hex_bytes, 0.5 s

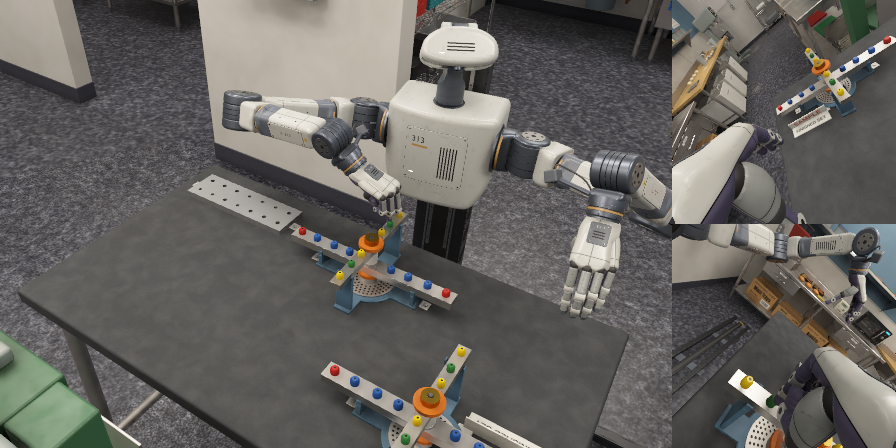R 133 834 1110, 17 98 -10, 86 -20 -47, 0, tips 21 44 81, 17 48 125, 6 44 74, -10 40 66, -22 39 60. L 443 759 799, 0 100 0, 41 0 91, 96, tips 15 12 123, 21 -106 124, 4 -106 125, -13 -107 122, -28 -104 102. Base. Camera 971, 1 61 79, 100 -2 0

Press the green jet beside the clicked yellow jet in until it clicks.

8048037FD800800800FFF800800800800800800800800800800800800800800800800800800800800800000800800800800800800800800800800800800800800800800800800
